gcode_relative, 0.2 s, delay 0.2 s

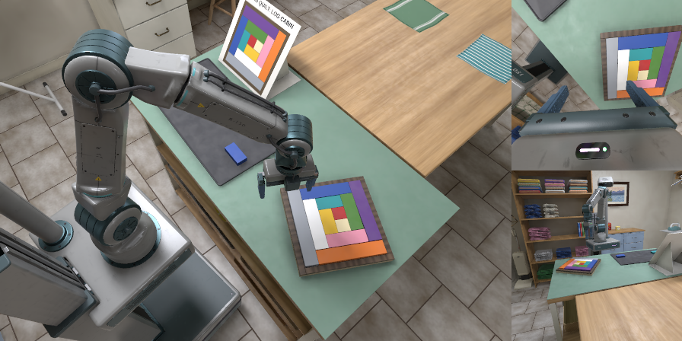R 406 -247 218, 0 0 -100, 80 -60 1, 110. Base. Camera 64 -461 973, 38 35 -86, 69 -73 1

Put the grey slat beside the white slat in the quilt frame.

M2
